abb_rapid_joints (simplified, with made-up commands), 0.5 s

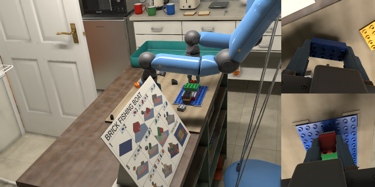R joints -21 -2 109 0 -106 126, 393 -94 925, 0 0 -100, -97 25 0, 31. L joints -6 25 73 0 -98 49, 582 166 929, 0 0 -100, 68 -73 0, 63. Torso joints 794. Base. Camera 405 1399 1657, 16 -87 -46, -99 -12 -11
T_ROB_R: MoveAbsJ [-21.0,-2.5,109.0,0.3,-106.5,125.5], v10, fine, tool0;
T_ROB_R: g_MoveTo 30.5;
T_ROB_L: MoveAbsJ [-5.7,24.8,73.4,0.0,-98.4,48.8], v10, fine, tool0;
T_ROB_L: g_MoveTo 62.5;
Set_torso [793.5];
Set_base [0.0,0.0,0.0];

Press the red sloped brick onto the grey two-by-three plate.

T_ROB_R: MoveAbsJ [-20.9,-2.5,107.2,0.4,-104.9,125.4], v20, fine, tool0;
T_ROB_R: g_MoveTo 0.0;
T_ROB_L: MoveAbsJ [-5.7,25.1,72.9,0.0,-98.2,48.8], v10, fine, tool0;
T_ROB_L: g_MoveTo 53.1;
Set_torso [792.7];
Set_base [0.1,0.1,0.0];
